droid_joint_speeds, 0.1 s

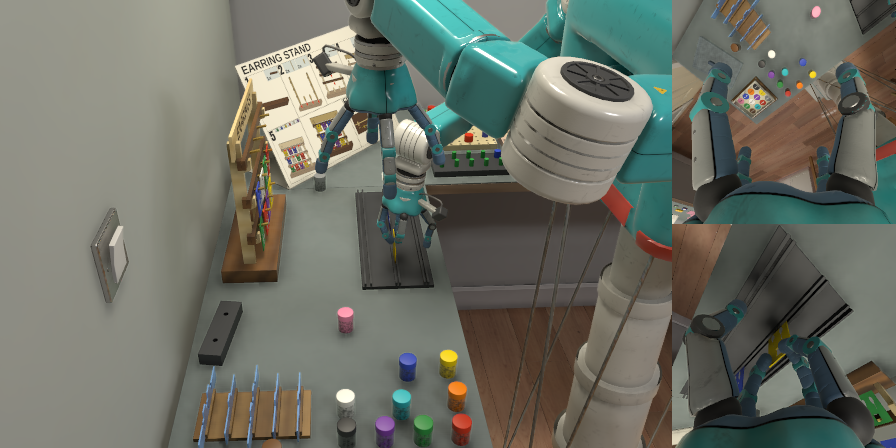R joints 19 38 -43 110 34 -91 60, 371 -242 65, 13 -2 -99, 98 -15 13, 56, tips 0 -58 123, 1 0 118, 0 12 123, -30 0 123. L joints 91 42 -62 92 -81 102 -19, 457 120 428, 0 0 -100, 1 -100 0, 126, tips 0 73 123, 73 0 123, 0 -73 123, -73 0 123. Torso joints 589. Base. Camera 559 861 812, -5 -84 -54, -100 8 -3

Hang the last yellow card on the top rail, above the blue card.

[0.00, 0.00, 0.00, 0.00, 0.00, 0.00, 0.00, 0.67, 0.000, 0.000, 0.000, 0.000, 0.000, 0.000, 0.000, 0.000, 0.000, 0.000, 0.000, 0.000, 0.00, 0.00, 0.00, 0.00, 0.00, 0.00, 0.00, 0.00, 0.000, 0.000, 0.000, 0.000, 0.000, 0.000, 0.000, 0.000, 0.000, 0.000, 0.000, 0.000, 0.000, 0.000, 0.000, 0.00]
